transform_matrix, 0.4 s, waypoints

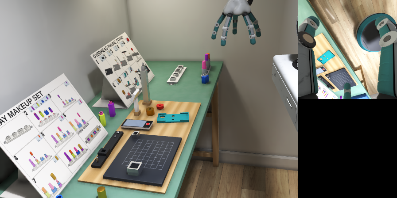R 240 -442 328, 0 0 -100, 0 100 0, 158, tips 0 -90 147, 85 -28 147, 53 73 147, -53 73 147, -85 -28 147. Base. Camera 343 847 670, 19 -89 -42, -98 -16 -10
matrix: -1.000 0.000 -0.001 0.240 0.000 1.000 0.001 -0.442 0.001 0.001 -1.000 0.328; gripper: 0.158; thumb: 0.000 -0.090 0.147; index: 0.085 -0.028 0.147; middle: 0.053 0.073 0.147; ring: -0.053 0.073 0.147; little: -0.085 -0.028 0.147
base: 0.000 0.000 0.000

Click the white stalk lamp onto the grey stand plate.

matrix: -1.000 0.000 0.000 0.240 0.000 1.000 0.001 -0.442 0.000 0.001 -1.000 0.257
